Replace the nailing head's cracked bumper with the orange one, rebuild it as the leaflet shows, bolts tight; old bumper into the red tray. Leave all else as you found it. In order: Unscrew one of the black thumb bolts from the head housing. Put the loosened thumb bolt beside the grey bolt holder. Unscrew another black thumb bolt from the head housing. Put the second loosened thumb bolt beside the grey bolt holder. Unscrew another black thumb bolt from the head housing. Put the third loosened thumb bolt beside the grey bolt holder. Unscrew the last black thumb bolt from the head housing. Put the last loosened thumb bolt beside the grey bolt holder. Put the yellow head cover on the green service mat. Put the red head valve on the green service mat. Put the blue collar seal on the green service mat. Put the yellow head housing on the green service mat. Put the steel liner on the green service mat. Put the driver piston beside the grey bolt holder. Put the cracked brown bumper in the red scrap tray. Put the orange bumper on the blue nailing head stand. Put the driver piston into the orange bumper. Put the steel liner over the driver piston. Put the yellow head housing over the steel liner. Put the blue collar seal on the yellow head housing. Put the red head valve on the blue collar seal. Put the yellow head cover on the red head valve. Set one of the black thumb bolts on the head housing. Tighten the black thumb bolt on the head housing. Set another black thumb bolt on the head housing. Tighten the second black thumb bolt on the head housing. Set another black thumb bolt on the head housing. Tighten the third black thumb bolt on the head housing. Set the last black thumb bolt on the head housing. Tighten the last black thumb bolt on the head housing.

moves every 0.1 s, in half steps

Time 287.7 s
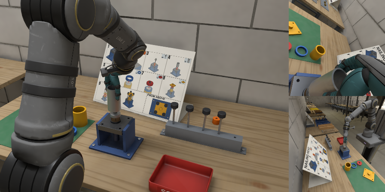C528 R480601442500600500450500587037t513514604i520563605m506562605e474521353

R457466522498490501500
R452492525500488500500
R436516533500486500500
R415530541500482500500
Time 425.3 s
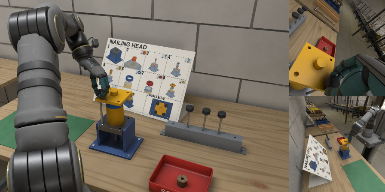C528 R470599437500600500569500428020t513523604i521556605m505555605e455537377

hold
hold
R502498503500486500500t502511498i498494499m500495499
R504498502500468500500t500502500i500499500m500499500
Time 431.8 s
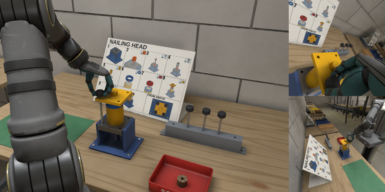C528 R470600437499600500600501505020t512522604i520556605m505555605e458523358

R499498503499644498500
R499498503499630498500
R499498503497612499500
R501498502497576499500
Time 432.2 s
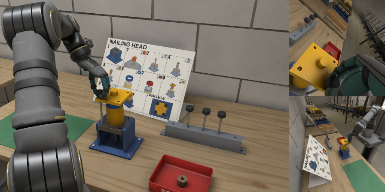C528 R470600437500600500577500436020t512522604i520556605m505555605e454534374

hold
R501498502500514500500
hold
hold
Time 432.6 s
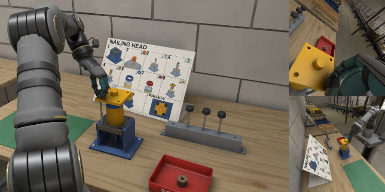C528 R470600437500600500569500427020t512522604i520556605m505555605e454538377

R501498502500486500500t504515496i499491498m500493498
R501498502500466500500t502507499i500496499m500497499
R502498503500430500500t500499500i500500499m500501500
R502498503500396500500i500501500
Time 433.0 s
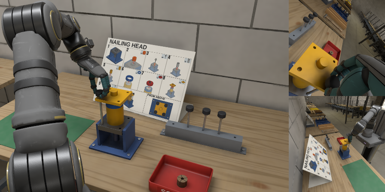C528 R470600437500600501584501446023t513521605i520557605m505557605e454535374

R502498503499372498500t499498500i500501500m500502500
R501498502499362498500t500498500i500502500m500502500
R500498500499360498500t500496500i500504500m500503500
R501498497500362500500
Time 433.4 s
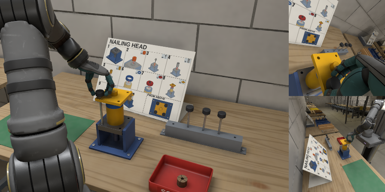C528 R470600437500600500597500524029t513518605i520560605m505559606e457524359

R501500497500362500500t500498500
R502500499500366500500
R500498500501380502500
R502498499501398502500m501501500
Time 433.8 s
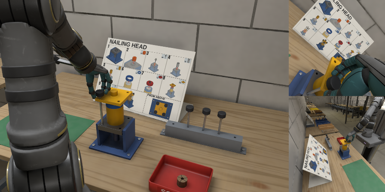C528 R469600437500600499553501585031t512517605i520561606m505560606e464518345

R503498501501410502500
R504498502501420502500
R504498502500426500500
R504498502500430500500
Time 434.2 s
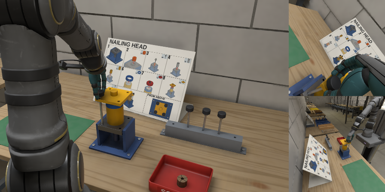C528 R470600437500600499508501600032t512517605i520561606m506561606e467517341

R504498502502430499500
R504498502501420502500
R501498502501406502500
R499498503501392502500
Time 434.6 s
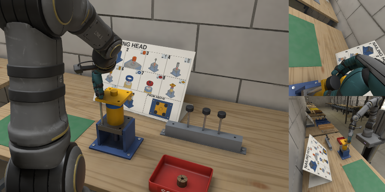C528 R470600436501600499467501595032t512517605i520561606m506561606e469518344

R499498503502380503500
R501498502501370502500
R501500502501364502500
R502500499500360500500
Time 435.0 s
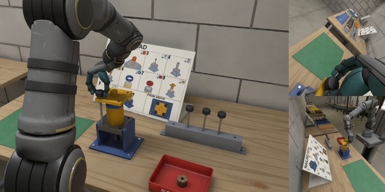C528 R470599437501600501408500538032t512517605i520561606m506561606e473523358

R502502499498360501500
R503502498498362501500
R504502500498362501500e502578591
R503500501498368501500
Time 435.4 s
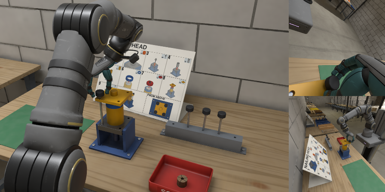C528 R470599437500600501410500457032t512517605i520561606m506561606e477534374

R502500499499384498500
R500500500499410498500
R502500499499446498500
R502500499
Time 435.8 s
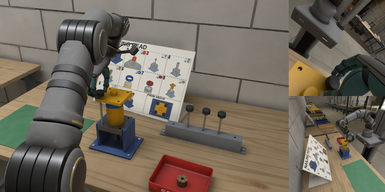C528 R470600437500600500441500419032t512517605i520561606m506561606e474543383

hold
hold
R502500499500502500500t500502500i500498500m500498500
R502500499500504500500t500506500i500494500m500494500
R502498499500508500500
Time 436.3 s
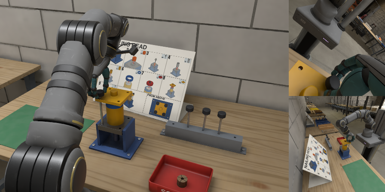C528 R470600437500600500441500419028t513519605i520559606m506559606e474544383

R500498500500516500500t500505500i500494500m500494500
R500498500500538500500t500501499i500498499m500498499
R502500499500562500500t501513497i499493498m499493497
R502500499500594500500t503524491i498488496m499488494
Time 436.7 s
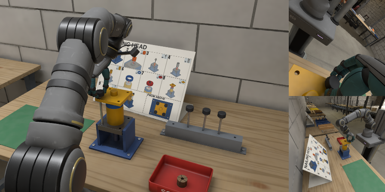C528 R470600437500600500431500428023t512521605i520556605m506556606e475541381

R502498499500616500500t504532487i497485495m499485493
R502498499500630500500
R500498500501634502500i498484494
R500498500501636502500
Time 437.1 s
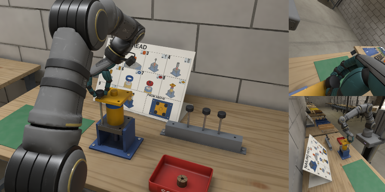C528 R470600437500600500400500497019t511523604i520555605m505554605e476530369

R500498500500636500500
R500498500500636500500
R499498498500634500500t506531486
R499498498502624499500
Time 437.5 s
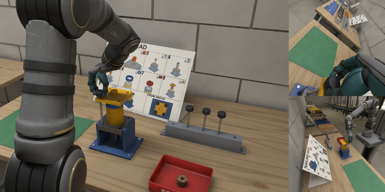C528 R470600437500600499430501571019t510523604i521554605m506555605e471520352

R499498498502612499500
R500498500502600499500
R498498501500586500500t508530487i496485495m499485494
R498498501500574500500
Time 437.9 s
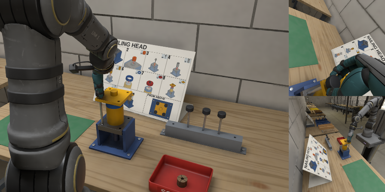C528 R470600437500600499486501599019t510524604i521555605m505555605e468518342

R498498501500568500500
R498498501501568497500
R498498501501572497500
R499498503501574497500
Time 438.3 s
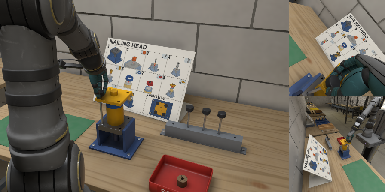C528 R470600437499600499527501596019t512524604i520556605m505555605e467517341

R499498503501566497500
R499498503501558497500
R499498503501552497500
R499498503499548498500
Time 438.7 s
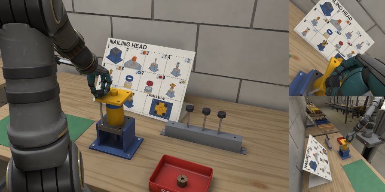C528 R470600437499600500561500580019t512524604i520556605m505555605e465518344

R500498504499548498500
R500498504499548498500
R499498503499548498500
R499498503499544498500e477510531
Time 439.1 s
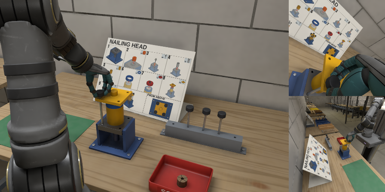C528 R470600437499600500581500559019t510524604i520555605m505555605e463519349

R501498502499534498500
R501498502499526498500t510530487i498483494
R501498502499520498500
R501498502499518498500
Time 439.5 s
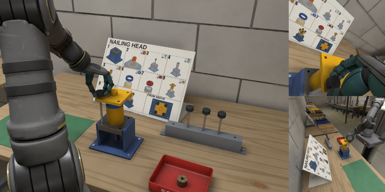C528 R470600437500600500590500544018t508524604i521554605m505556605e460520352

R501498502499516498500
R501498502500516500500t512530486m499484493
R501498502500516500500
R501498502500518500500t514530486
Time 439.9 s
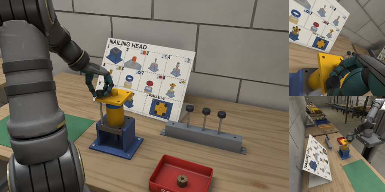C528 R470600437500600500594500535018t508524604i522554605m506556605e459521354

R501498502500518500500
R501498502500518500500
R501498502500516500500
R501498502500518500500t515531486i495484494
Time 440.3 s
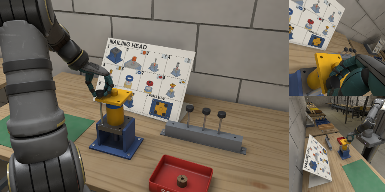C528 R470600437500600500597500526018t508524604i522554605m506556605e458522356

R501498502498518501500
R503500501500498500500
R502500499t516531485
hold
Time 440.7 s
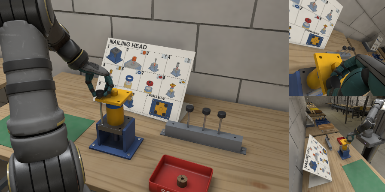C528 R470600437500600501597499524019t509523604i519555605m505555605e458522356

hold
hold
R501500502500500500500t512523492i498488496m499489496
Rt504507499i499496499m500497499
Rt500499500i500501500m500501500
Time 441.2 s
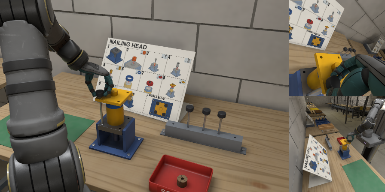C528 R470600437501600501597499526021t509522604i519555605m505556606e458522356

R503500501500500500500t500499500i500501500
R502500499t501499500i500502500m500502500
R502498499t501498500i500502500m500502500
R502490499t502494500i500506500m500506500
R503480501t503492500i500508500m500507500
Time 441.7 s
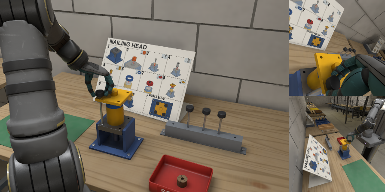C528 R470600437501600501596499526028t510519604i520559606m505560606e458522356

R503468501t503495500i500505500m500504500
R503464501t502498500
R502472499t501501500i500499500
R502484499
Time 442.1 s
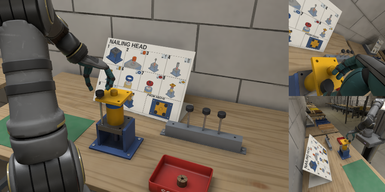C528 R470594437501600501597499526037t512514604i520564606m505564606e459521354

hold
hold
hold
R521498503498490501500t500497500i500503499m500502499
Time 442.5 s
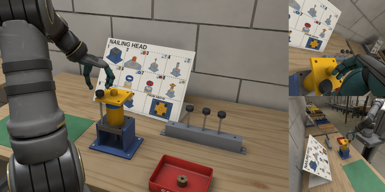C528 R470594437501600501596499526036t512515604i520563606m505564606e459521354

R543494508498478501500
R578490515498460501500i500502500m500502500
R602488519500448500500
R603492518500448500500
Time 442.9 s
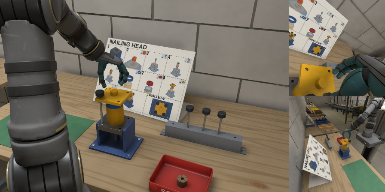C528 R483592439500600500588500548041t512513604i520566605m505566605e463520351

R591496516500454500500
R575504514501460502500
R572512514501462502500
R589522518501454502500
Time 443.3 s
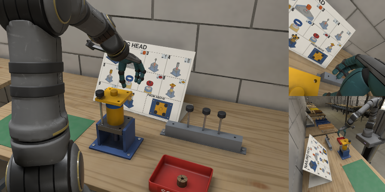C528 R496593442500600499573501568041t512513604i520566605m505566605e467519349

R608534522500444500500
R626546525502434499500
R634556525502432499500
R636560526502432499500
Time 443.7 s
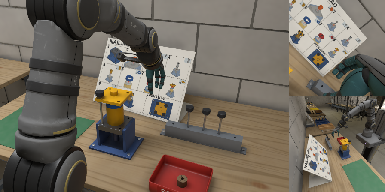C528 R517601446500600498542501591041t512512604i520566605m505566605e475522356

R634562525503432501500
R627562526504434502500
R618558523504438502500
R596548518504450502500
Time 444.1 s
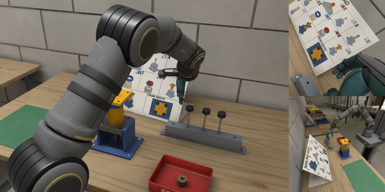C528 R538612450501600499505501600041t512512604i520566605m505566605e499534362

R570534513503462501500
R538518507503478501500
R517508504
hold
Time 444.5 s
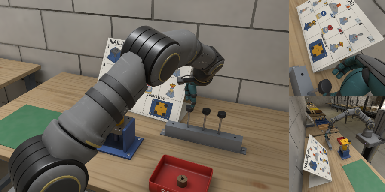C528 R545615452500600500492500600041t512512604i520566605m505566605e508544364

R500500500
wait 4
R497500499
hold
hold
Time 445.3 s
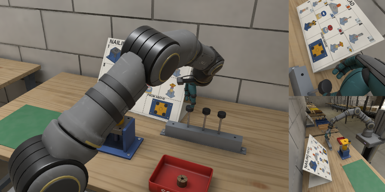C528 R545615452500600500492500600041t512512604i520566605m505566605e508544364

hold
R502512499t500503500i500497500m500497500
R502524499t500506500i500495500m500495500
R501534497501500502500i500495500m500495500
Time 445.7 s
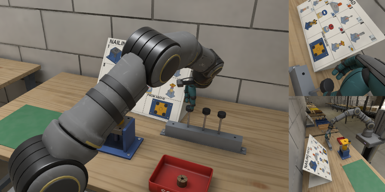C528 R545618452500600500492500600034t512516604i520562605m505563605e509544364

R499532498t500505500i500495500m500495500
R499522498t500504500i500495500m500495500
Rt500504500i500495500m500495500
Rt500504500i500495500m500495500
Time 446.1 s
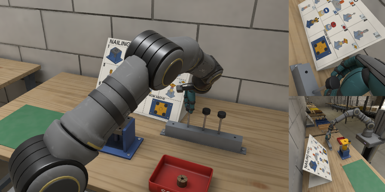C528 R545622451500600501492499600024t512520604i520557606m505557606e510546365

Rt500501500i500494500m500494500
Rt500503499i500498499m500498499
Rt501511498i500496499m500496498
Rt502519495i499494498m500494497
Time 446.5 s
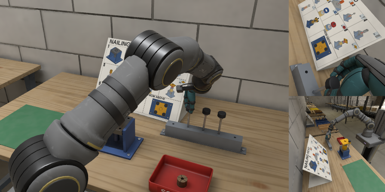C528 R545622451500600501492499600022t513521604i520555605m505555605e510546365

Rt502520494i499492497m500492496
Rt502520494i499490497m500490496
R502496499
R502480499i498490497
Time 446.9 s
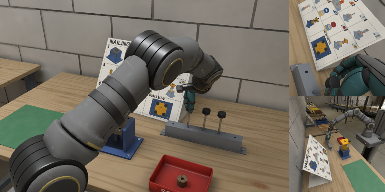C528 R545621451500600501492499600020t513522604i521554605m506555605e510546365

R500458500
R498424501
R491396501499494498500
R466384498497478499500
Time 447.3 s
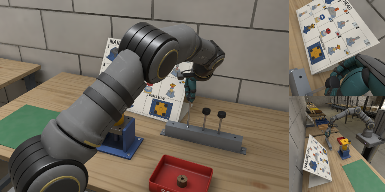C528 R544608451500600501491499600020t513522604i520555605m506555605e507542363

R434386496494458499500
R407396495493442500500
R391404492492432498500
R384410492493426497500
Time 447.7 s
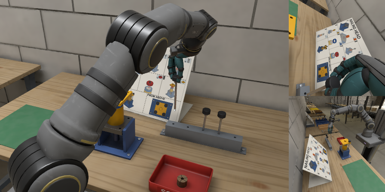C528 R529590450502600497458504591020t513522604i520555605m506555605e503537362

R381410492493424497500
R380412490493424497500
R380412490493424497500
R379420491495424496500
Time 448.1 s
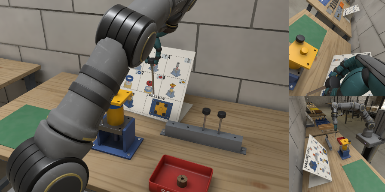C528 R508575449507600496423508564020t513522604i520555605m506555605e498535364

R379434491495424496500
R390460491495432496500
R408484492495442496500
R440508495498460497500
